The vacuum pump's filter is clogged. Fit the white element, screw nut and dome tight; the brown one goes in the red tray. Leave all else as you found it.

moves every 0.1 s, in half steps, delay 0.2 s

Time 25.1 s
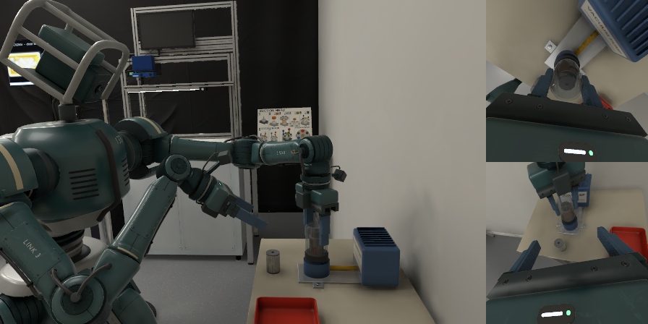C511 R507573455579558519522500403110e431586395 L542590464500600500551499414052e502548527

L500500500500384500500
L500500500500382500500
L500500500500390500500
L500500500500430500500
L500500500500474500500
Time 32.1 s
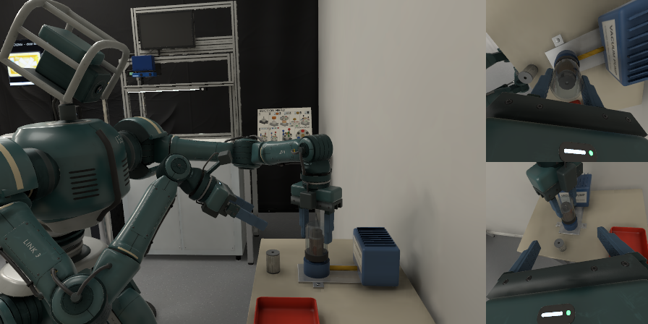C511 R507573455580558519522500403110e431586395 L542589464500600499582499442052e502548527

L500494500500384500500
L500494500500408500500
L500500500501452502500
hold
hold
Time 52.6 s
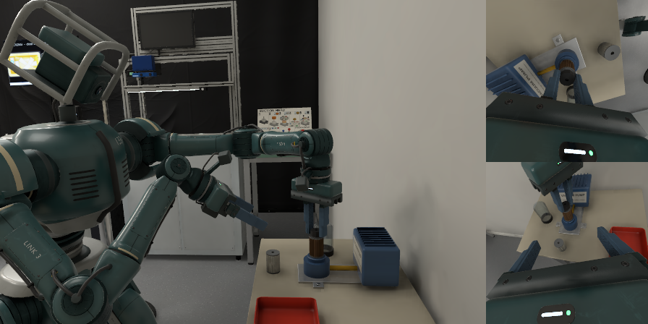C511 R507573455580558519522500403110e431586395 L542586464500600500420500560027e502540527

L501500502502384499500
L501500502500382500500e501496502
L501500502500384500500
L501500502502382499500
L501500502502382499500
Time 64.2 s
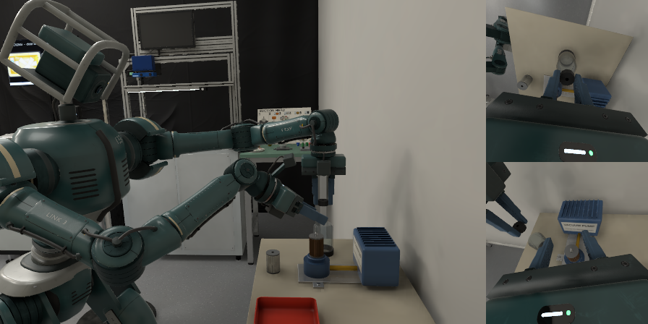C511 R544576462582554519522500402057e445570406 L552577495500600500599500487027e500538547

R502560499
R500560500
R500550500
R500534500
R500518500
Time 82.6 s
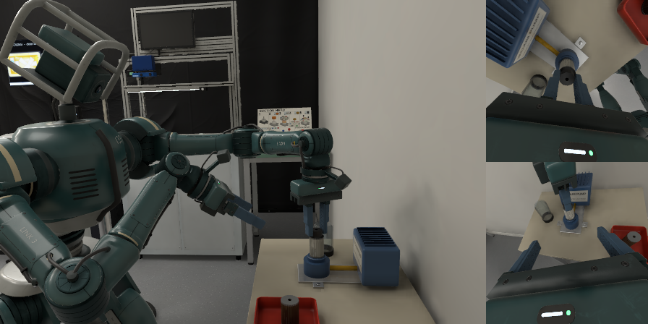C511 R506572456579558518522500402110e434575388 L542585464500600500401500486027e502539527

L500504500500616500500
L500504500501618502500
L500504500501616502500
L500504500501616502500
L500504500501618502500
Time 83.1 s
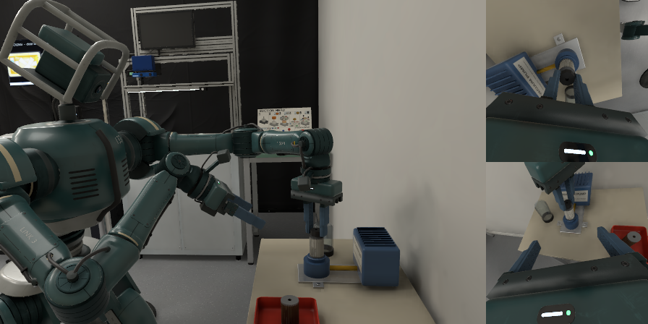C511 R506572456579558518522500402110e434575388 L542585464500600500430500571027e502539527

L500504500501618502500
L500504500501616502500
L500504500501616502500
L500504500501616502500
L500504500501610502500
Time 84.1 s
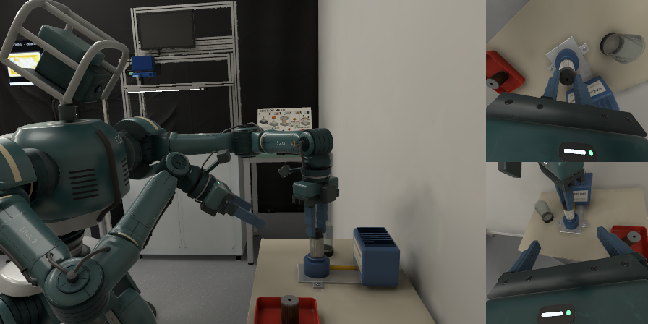C511 R506572456579558518522500402110e434575388 L542586464500600500577500564027e502539527

L500504500500502500509
L500502500500500500500
hold
L500498500500474500500
L500498500500430500500
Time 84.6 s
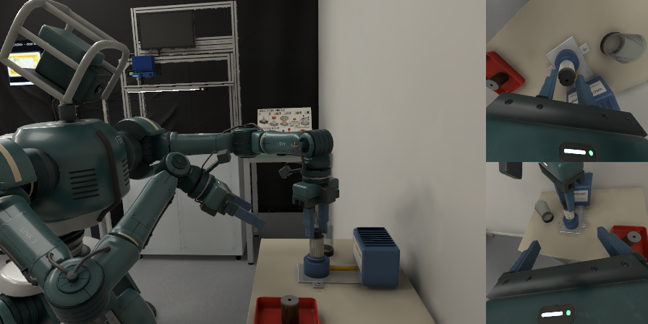C511 R507572456579558518522500402110e434575388 L542586464500600500577500564036e502539527

L500500500500398500500
L500500500500386500500
L500500500500384500500
L500500500500384500500
L500500500502384499500
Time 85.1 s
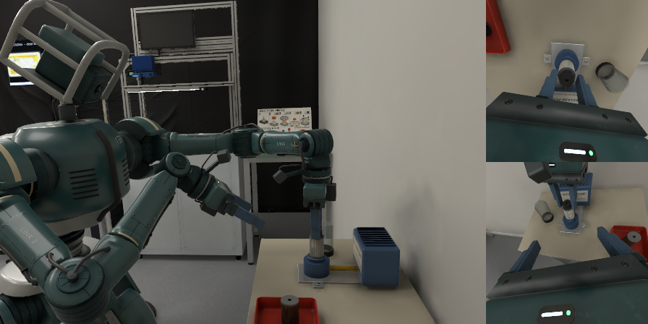C511 R507572456579558518522500402110e434575388 L542586464500600500504500600036e502539527

L500500500502384499500
L500498500500384500500
L500500500500384500500
L500500500499384498500
L500500500499384498500
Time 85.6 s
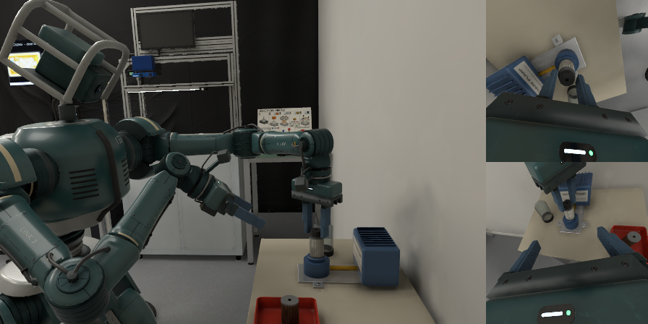C511 R507572456579558518522500402110e434575388 L542586464500600500422500562036e502540527

L501498502500384500500
L500500500500384500500
L499500498502384499500
L500500500502386499500
L500500500500384500500e501494502
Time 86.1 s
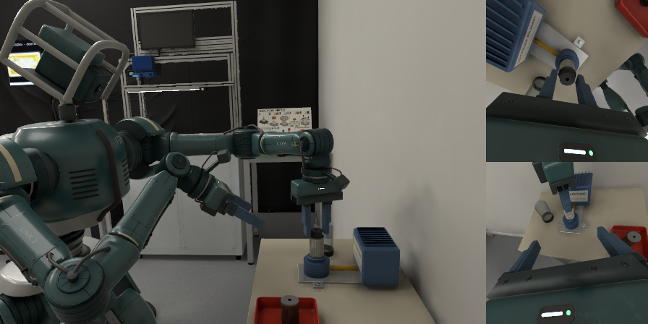C511 R507572456579558518522500402110e434575388 L542586464500600500407500463036e502540527

L500500500499384498500
L500500500499384498500
L500500500500384500500
L501500502500382500500
L500500500500384500500
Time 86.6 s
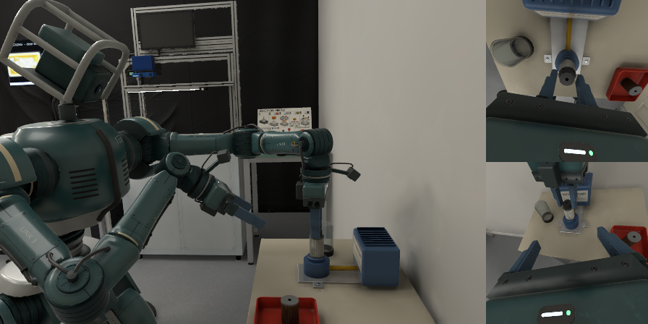C511 R507572456579558518522500402110e434575388 L542586464500600500485500401036e502540527

L500500500500386500500
L500500500500384500500
L500500500500408500500
L500500500500452500500
hold
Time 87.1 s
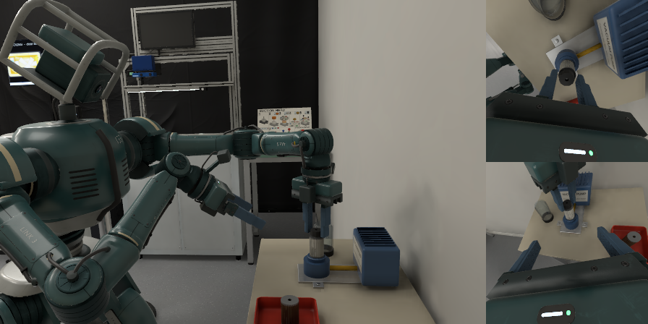C511 R507572456579558518522500402110e434575388 L542586464500600500577500436036e502540527

hold
L500500500500500500464
hold
hold
hold
hold
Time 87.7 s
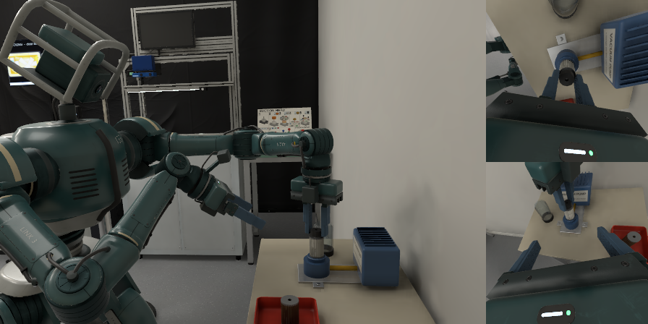C511 R507572456579558518522500402110e434575388 L542586464500600500584500446026e502541527

hold
L500500500500526500500
L500500500500570500500
L500500500500602500500
L500500500500614500500
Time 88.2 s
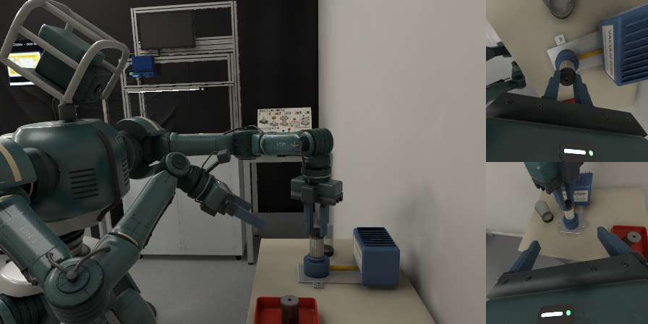C511 R507572456579558518522500402110e434575388 L542586464500600500576500435025e502541527

L500500500500616500500
L500500500501616502500
L500500500501616502500
L498500501500616500500
L498500501500616500500
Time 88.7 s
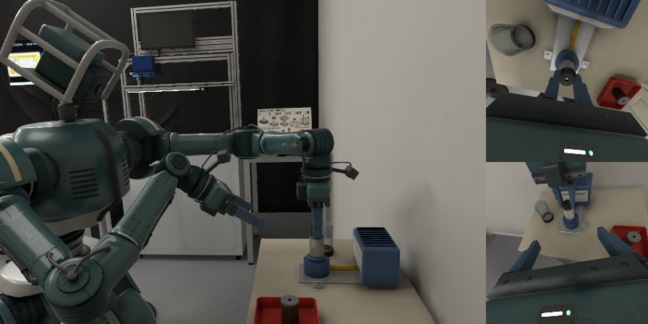C511 R507572456579558518522500402110e434575388 L542586464500600500484500401025e502540527

L500500500500616500500
L501500502500616500500
L501500502501616502500
L501500502501616502500
L501500502501616502500
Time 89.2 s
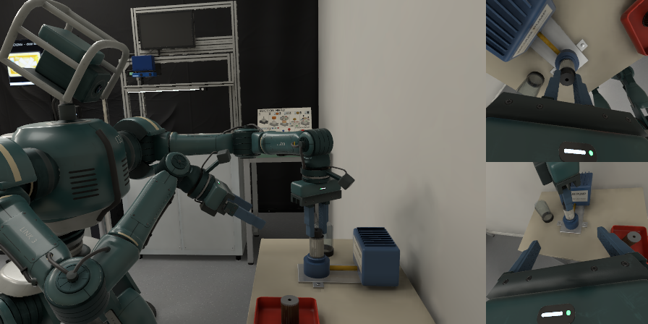C511 R507572456579558518522500402110e434575388 L542586464500600500406500465025e502540527

L501500502501616502500
L501500502501616502500
L501500502501616502500
L501500502501616502500
L501500502501616502500
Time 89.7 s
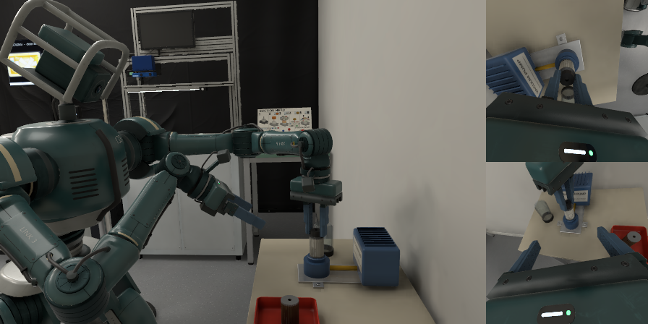C511 R506572456579558518522500402110e434575388 L542586464501600500423501563025e502539527

L503500501501616502500
L503500501501616502500
L503500501500616500500
L503500501500618500500
L503500501500618500500
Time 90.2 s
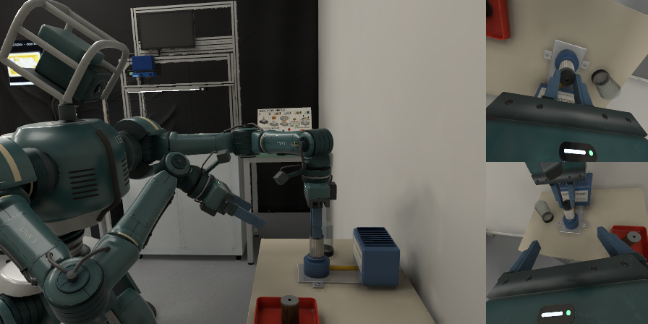C511 R506572456579558518522500402110e434575388 L542586464500600500515500599025e502539527

L502500499500592500500
L502500499500548500500
hold
hold
hold
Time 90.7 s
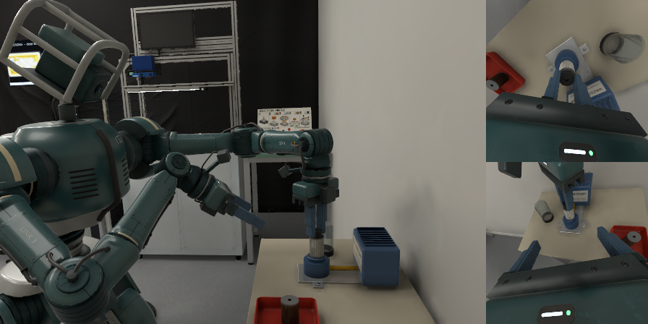C511 R506572456579558518522500402110e434575388 L542586464500600500578500562025e502539527

L502500499500498500511
hold
hold
hold
L500500500500478500500
L500500500500436500500
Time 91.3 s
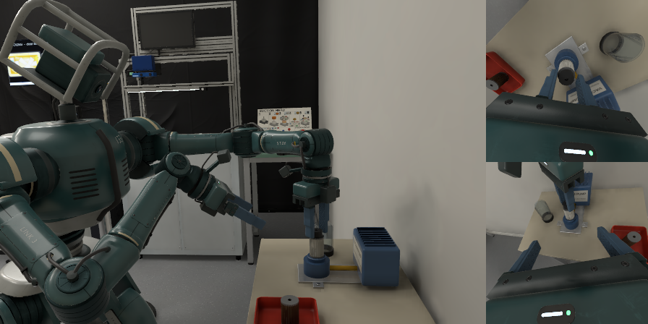C511 R507572456579558518522500402110e434575388 L542586464500600500578500563036e502539527

L500500500500404500500
L500500500500394500500
L500500500500394500500
L500500500500394500500
L500500500499392498500
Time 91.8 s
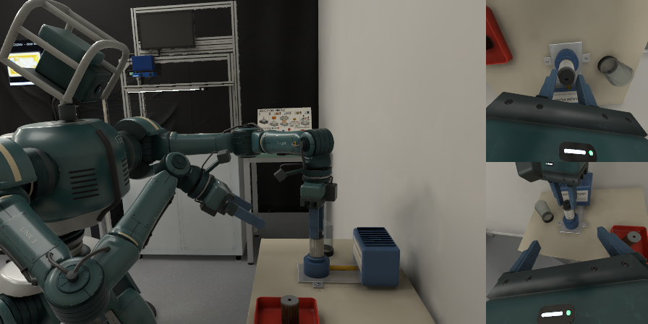C511 R507572456579558518522500402110e434575388 L542586464500600500521500598036e502539527

L500500500499392498500
L500500500500394500500
L500500500500394500500
L500500500500394500500
L498500501500392500500
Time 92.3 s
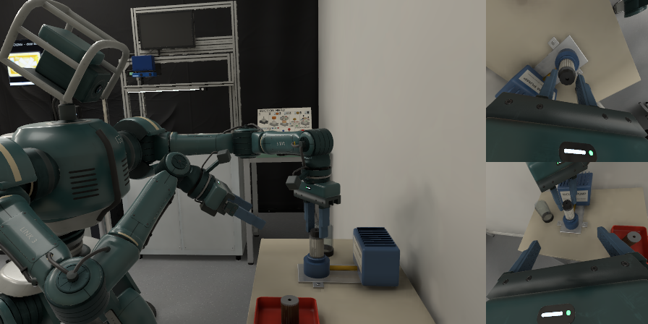C511 R507572456579558518522500402110e434575388 L542586464500600500439500579036e502539527

L500500500500394500500
L500500500502392499500
L500500500502392499500
L500500500500392500500
L500500500500394500500
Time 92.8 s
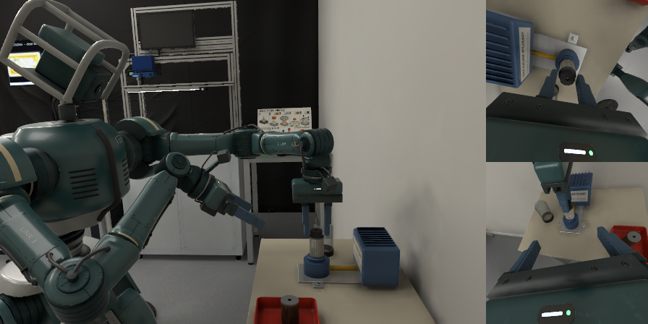C511 R507572456579558518522500402110e434575388 L542586464500600500400500496036e502540527

L500500500500394500500
L500500500499392498500
L500500500499392498500e502494504
L500500500500394500500
L500500500500394500500
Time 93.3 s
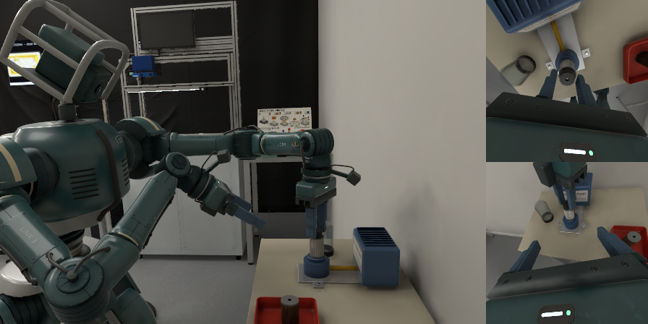C511 R507572456579558518522500402110e434575388 L542586464500600500446500416036e502541527

L500500500500394500500
L500500500502392499500
L500500500502416499500
L499500498500456500500
L498500501
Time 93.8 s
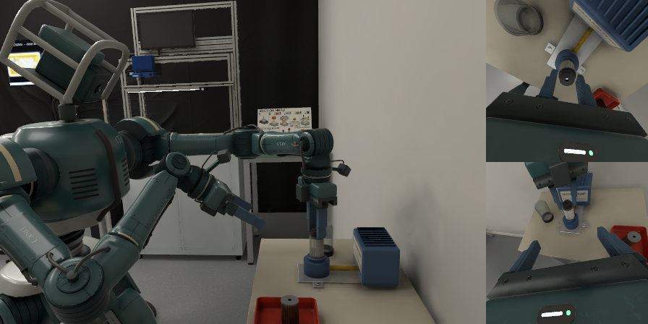C511 R507572456579558518522500402110e434575388 L542586464500600500538500408036e502540527

hold
L500500500500500500464
hold
hold
hold
